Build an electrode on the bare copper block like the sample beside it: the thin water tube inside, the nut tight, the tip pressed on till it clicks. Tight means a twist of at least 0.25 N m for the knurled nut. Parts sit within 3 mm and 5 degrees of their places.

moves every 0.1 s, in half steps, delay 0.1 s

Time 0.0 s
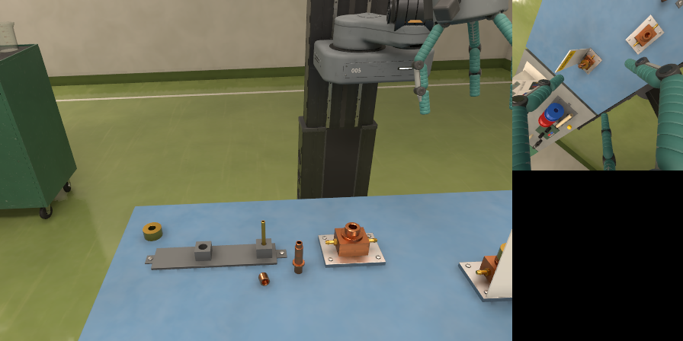C530 R586561399515597480401516502128e587470468

hold
B500495500
B500482500
B500466500
B499454500
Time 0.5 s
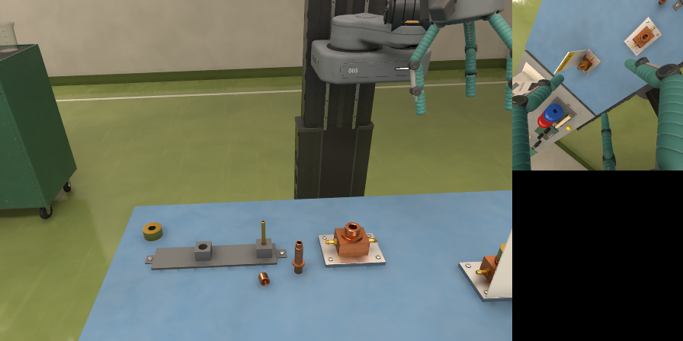C530 R582562399514597481401515502128e584470468

B499450500
B500454500
B500465500
B500481500
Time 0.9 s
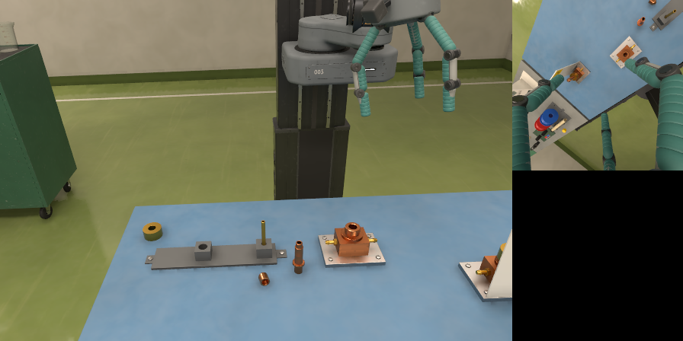C530 R559561399515597480401516503128e564470467

hold
hold
hold
hold
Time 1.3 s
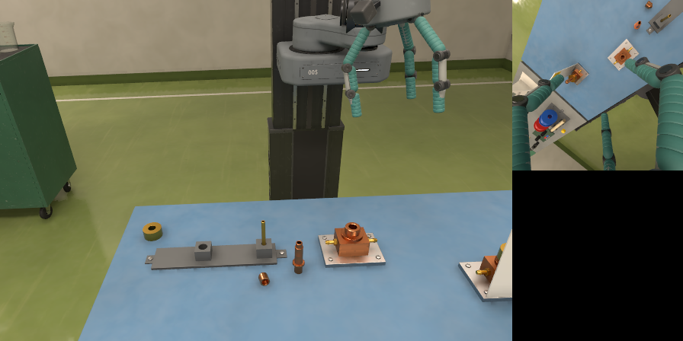C530 R558561399515597480401516502128e559470467

hold
hold
hold
hold
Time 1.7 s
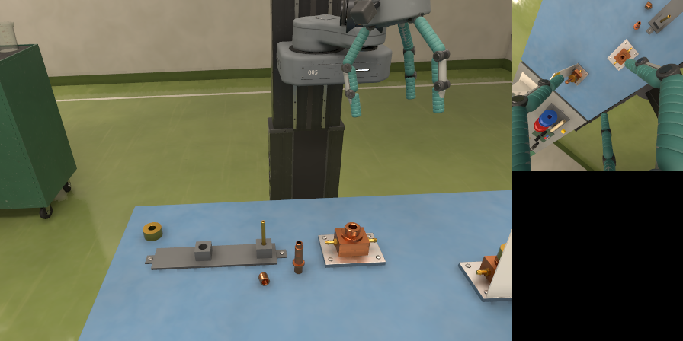C530 R557561398515597480401516503128e559470467

hold
hold
R481514508494504499460
R460528516490508500460
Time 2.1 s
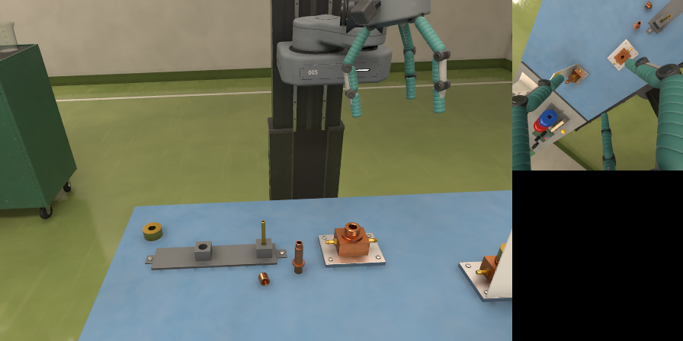C530 R557562398515597480401516503128e559470467

R440542523484512499460
R427552528479516498460
R419556531476520498460
R417556532476520498460
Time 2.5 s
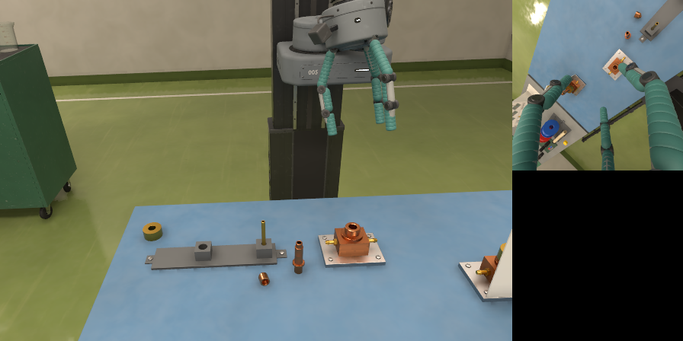C530 R543572404514593465402519510100e555469472

R422556532477518499461
R423554530479518498500
R423554530478518496500
R419554528476516498500
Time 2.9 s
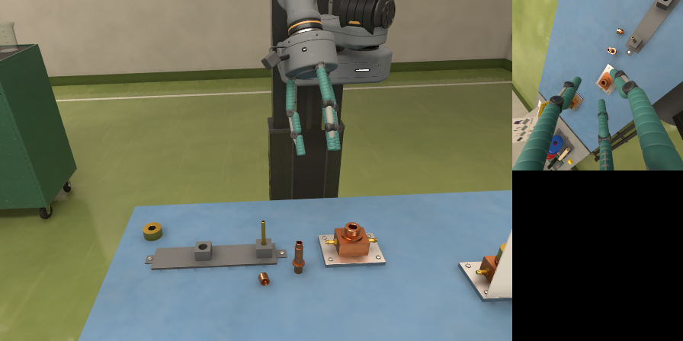C530 R526584411511585448405524521063e545472472

R413554530476518498500
R413556533475518496500e410574533
R418558530475516496500e407580535
R423556526476516498500
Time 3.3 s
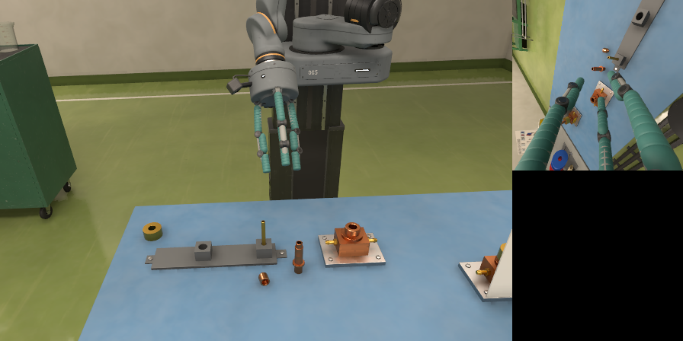C530 R508597418506573432410533527056e525486476

R440552506483512497500
R466544487490506497500
R486530481
R499514486
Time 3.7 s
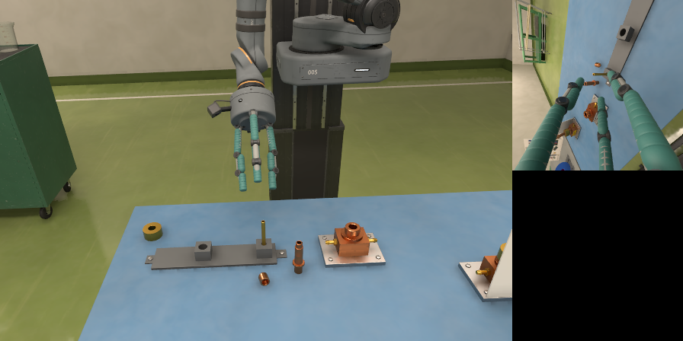C530 R497608419503564423413539529056e508502479

R501504492501502502500
R499502496
hold
hold
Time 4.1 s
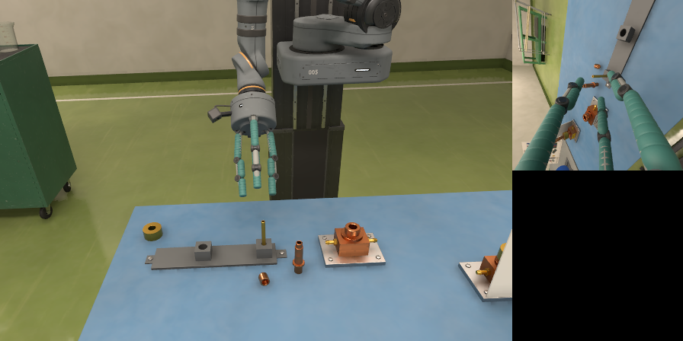C530 R497609417502564424413538530056e508504477

hold
R504510482500500500472
R508522460
R512532442
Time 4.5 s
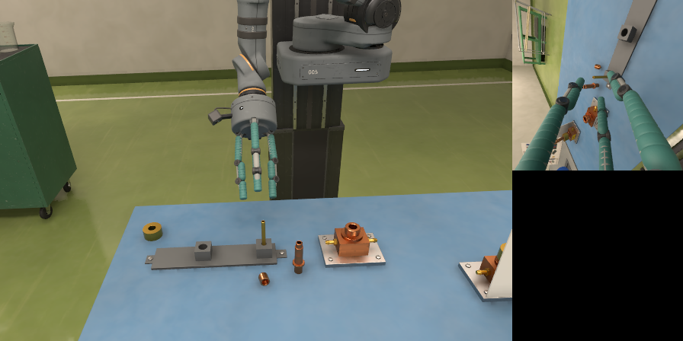C530 R497611414502564424413538530053e508505476

R512536435
R509534444498500501500
R504528460498500501467
R502516479
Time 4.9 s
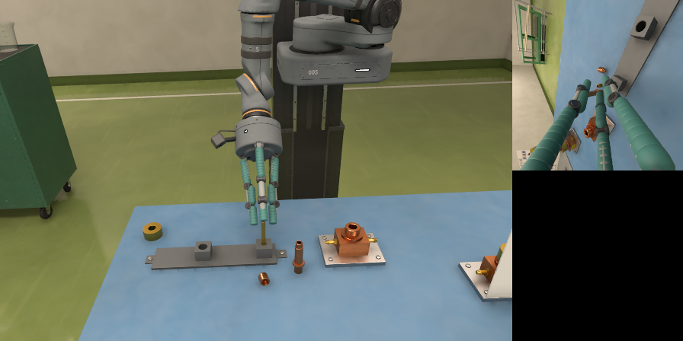C530 R499618402503564423412539529027e510513466

R500506493
hold
R500500500
hold
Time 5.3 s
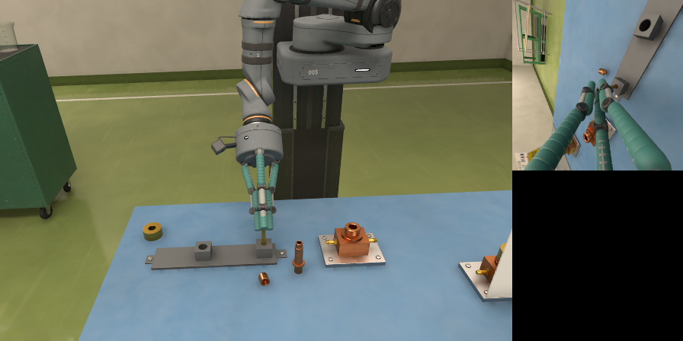C530 R499620400502564423412538529010e510515463

hold
R500476500
R506452501
R528442502500496500500
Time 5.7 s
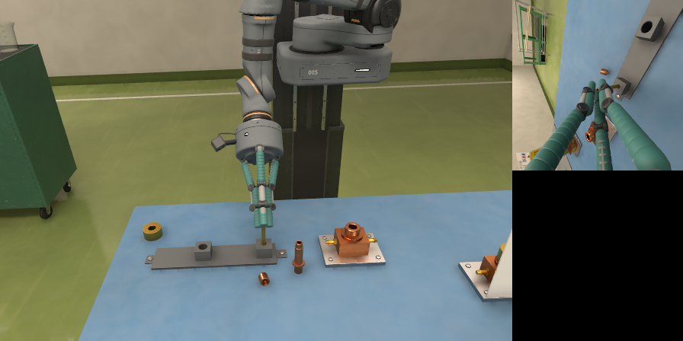C530 R499616400502564423412538530009e511514463

R558444502500490500500e544448510
R581456503500486500500e554454510
R596466503500482500500
R601472504500482500500
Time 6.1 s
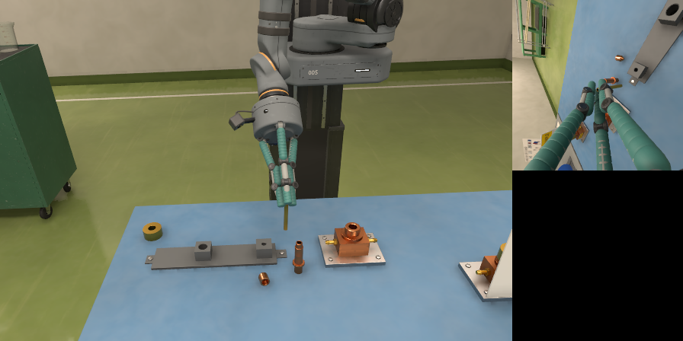C530 R513605400508564424410538523008e520502465

R601474504500482497500
R598474503499482498500
R593478502499484498500
R573494502500488500500
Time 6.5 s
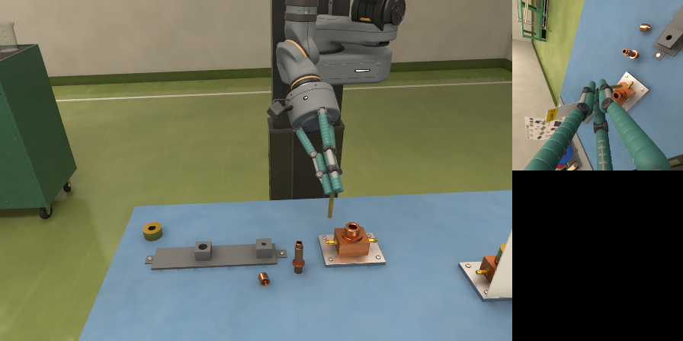C530 R535599401518564425408538511008e532495466

R547512501500490500500
R523518501
R504514499
R500508500
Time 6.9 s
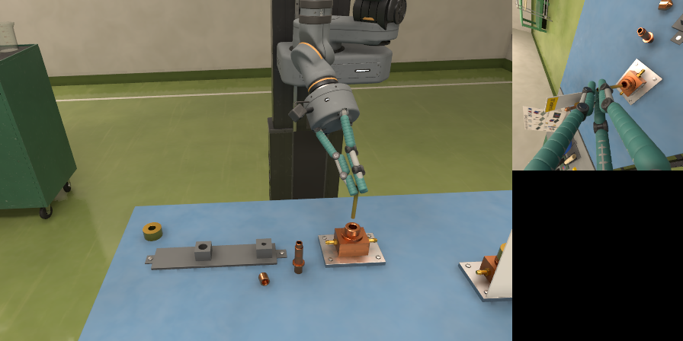C530 R545601401522564427408538506008e537496464

hold
R500502500
hold
hold
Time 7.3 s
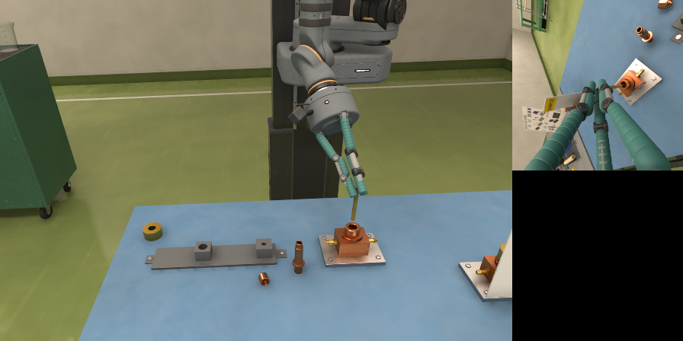C530 R545602401522564427408538506008e536497464

hold
hold
R499516498499500498500
R498532497
R496540498499500498500e484544492
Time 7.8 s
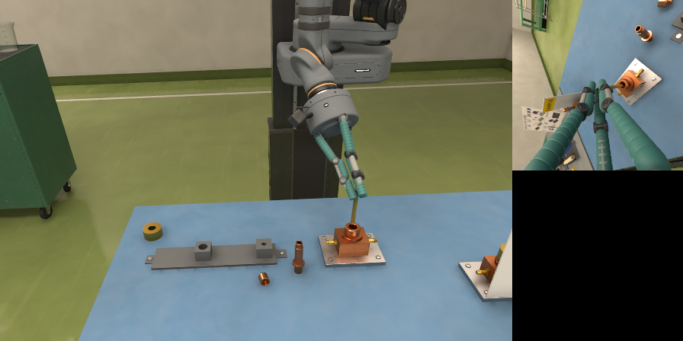C530 R544604401522564426408539506008e536498463

R500542500e489544491
R501542502e493538490
R500538500
R500522500
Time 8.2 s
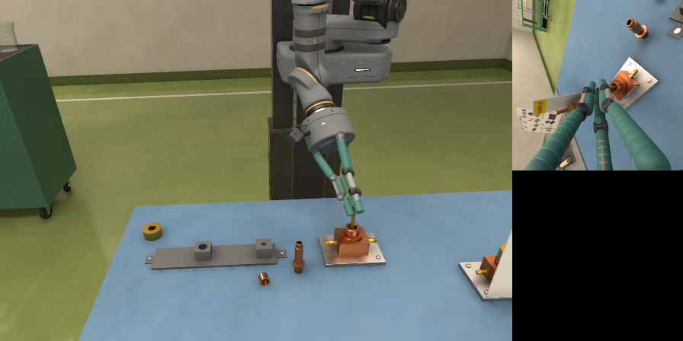C530 R544614401523563426408539505008e533508461

R500506500
hold
hold
R500500500500500500522
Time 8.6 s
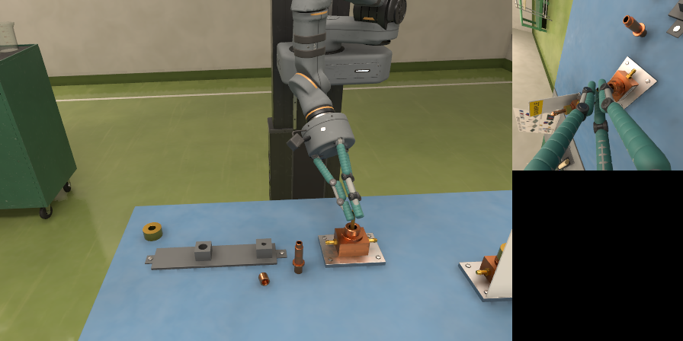C530 R544615401523563426408539505008e532510460

hold
hold
hold
hold
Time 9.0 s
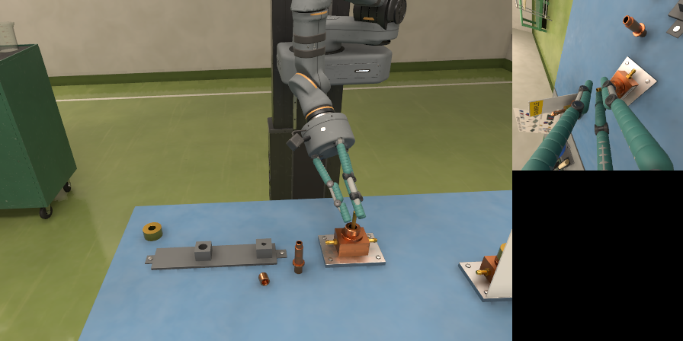C530 R544615401523563426408539505025e532510460

hold
hold
hold
hold
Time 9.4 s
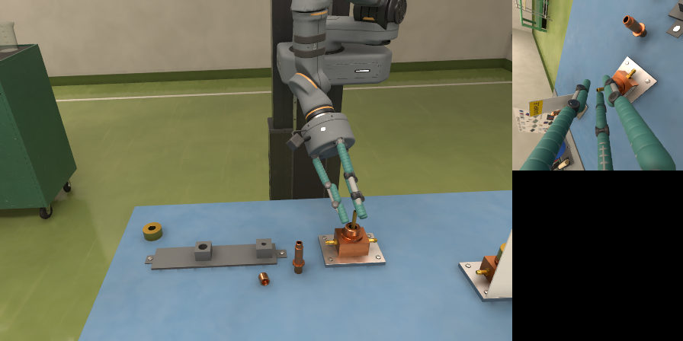C530 R544615401523563426408539505030e532510460

R495484514
R488468528500502500530
R470460537500506500500
R452462537500510500500
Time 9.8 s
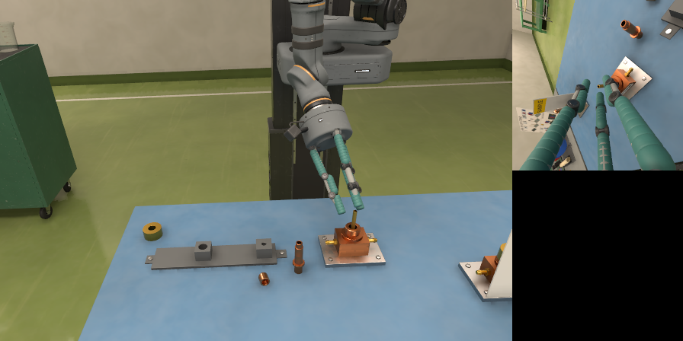C530 R542611405522563426408539507034e531507463

R426480524500518500500
R408500509503524500500
R405512502503526500500
R415516495500524500500
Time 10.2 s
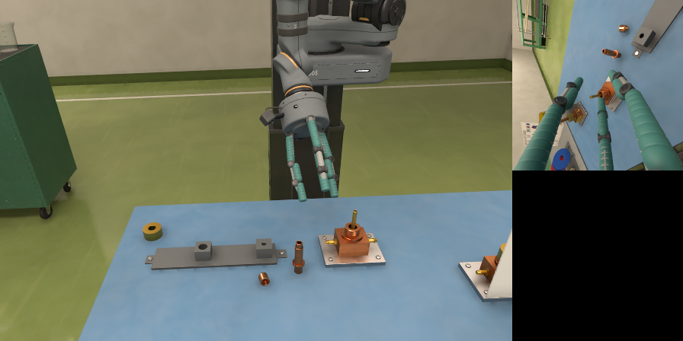C530 R525608409510564424410539521060e525502469

R445520485500516500500
R476522478
R495518479501502502500
R501510487
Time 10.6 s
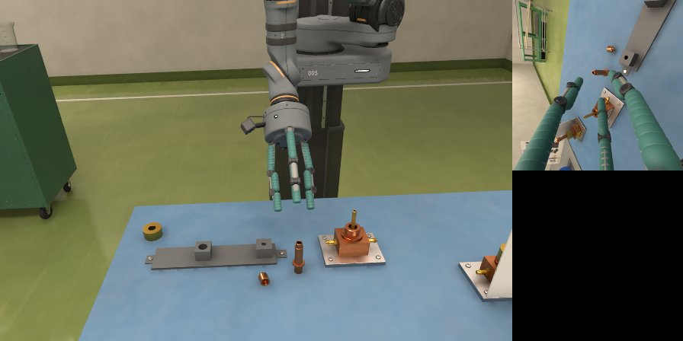C530 R515612406503564423413539529060e520506468

R501504494
R500502497
hold
hold
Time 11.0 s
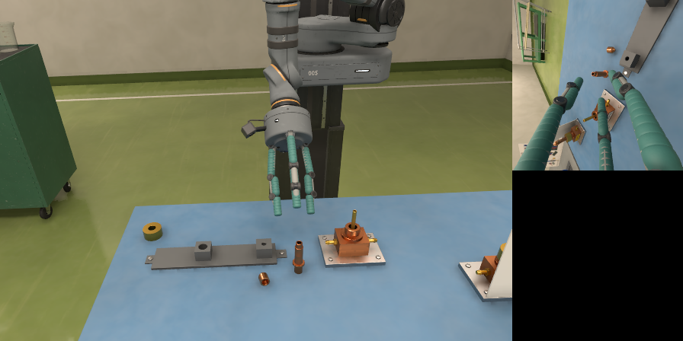C530 R515613405503564424413539529060e521507466

hold
hold
hold
hold
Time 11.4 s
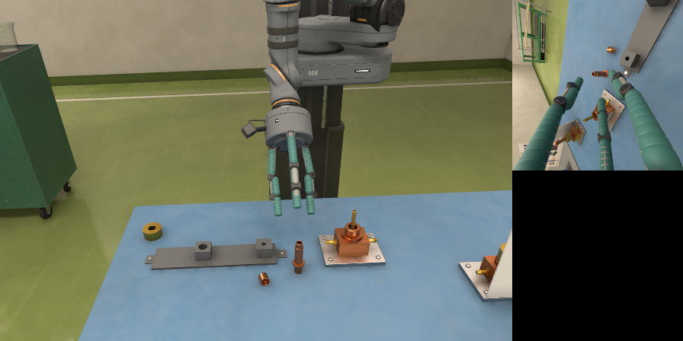C530 R515613405503564424413538529061e521507466

R502510482500500500476e507514490
R502522462e510526473
R502534444
R501540436498502501500
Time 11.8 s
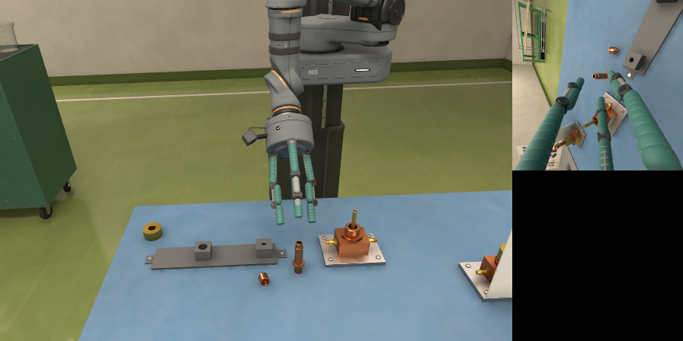C530 R516616399503564424412539529053e522510463

R501536443
R501528460501502502469
R500516480
R500506493
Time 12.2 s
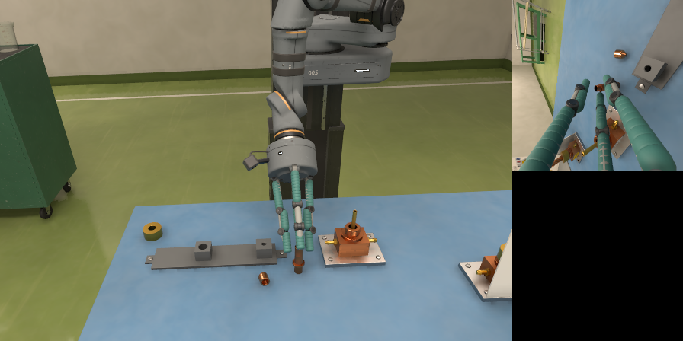C530 R516624388502564424412538530030e523518454

R499500498
hold
hold
R500478500
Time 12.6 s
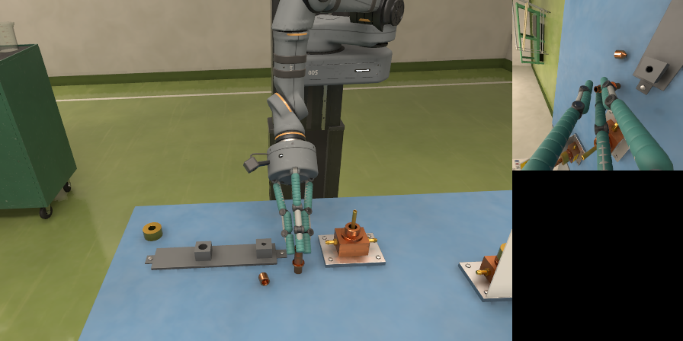C530 R516624387502564424413538530019e524519453

R503454500500498500500
R516438508500492500500
R531428515500484500500
R548428522502474499500
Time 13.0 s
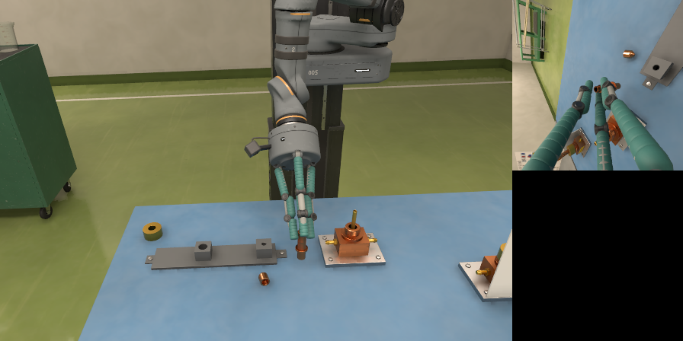C530 R518614389504565424411538527019e526511455

R564432528502466499500
R569434531499462498500e514444529
R569436531499462498500e517446527
R567438531499464498500e514454519
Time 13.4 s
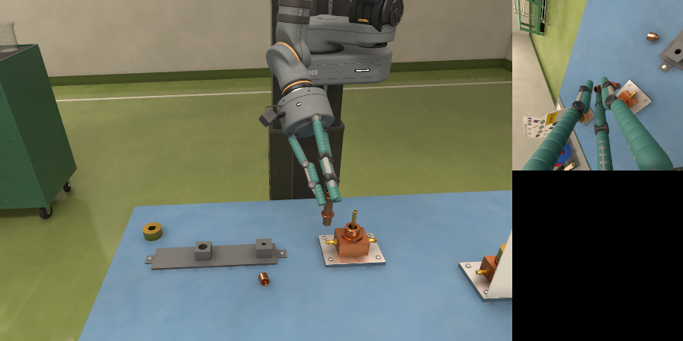C530 R531598395522565428407537505019e529496461

R563448529498466497500e513464518
R548474522498474497500
R529500513499482498500
R515510507499490498500
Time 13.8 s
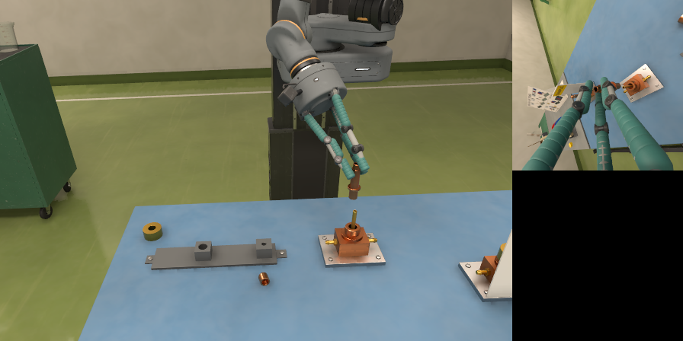C530 R543590400538565434409538485019e533488465

R503510500
R500506500
hold
hold
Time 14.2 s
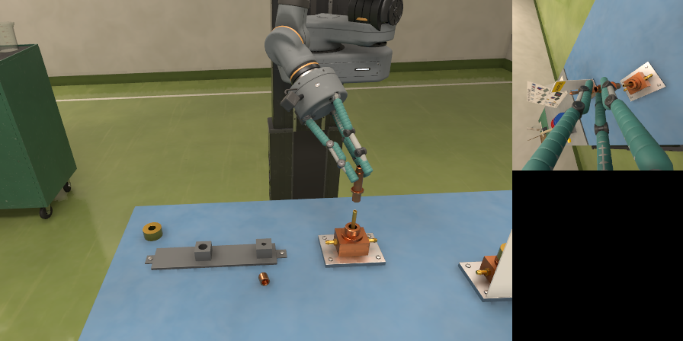C530 R544592401540564435409538482019e531490464

hold
hold
R500516500
R501530502
R500536503
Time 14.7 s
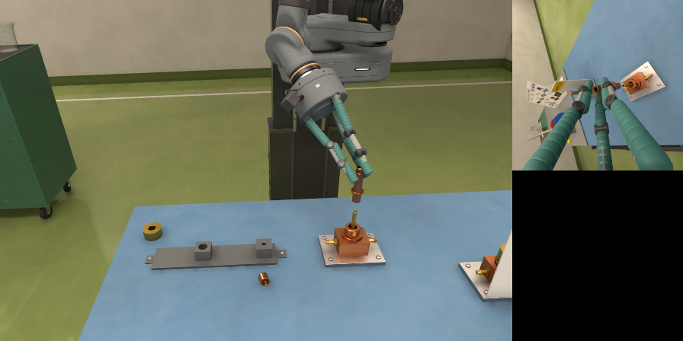C530 R544593401540564435409538482019e531491463

R500536503501500502500
R498538501
R500542500
R500544500
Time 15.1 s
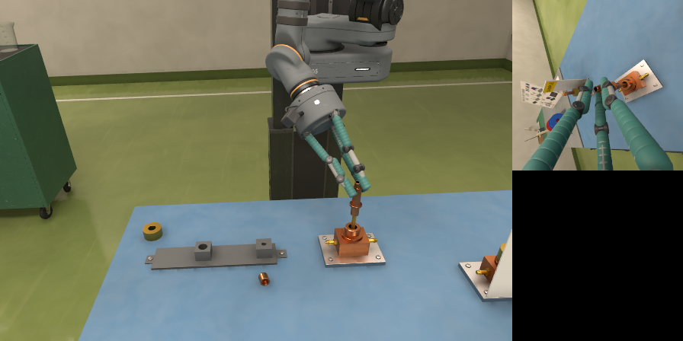C530 R544602401540564435409538482019e528498460

R498542501
R498540501
R500534500
R500520500
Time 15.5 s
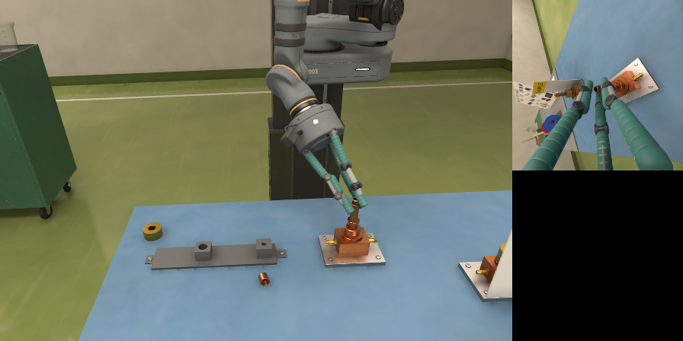C530 R544611401540564435409538482019e524506458

hold
R498502501
hold
R500502500501500502517
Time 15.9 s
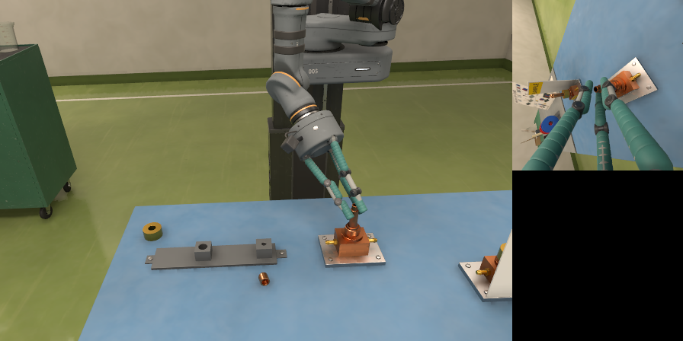C530 R544613401540564435409538482019e524508457

hold
hold
hold
hold
